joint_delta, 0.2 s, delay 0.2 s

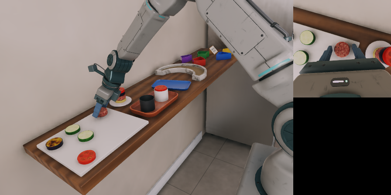R joints 22 42 15 94 18 19 134, 709 -66 34, 49 17 -86, 32 -95 -1, 66. Torso joints 532. Camera 115 419 414, 54 -73 -43, -83 -56 -10

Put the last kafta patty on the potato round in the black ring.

R499488497501501511503483
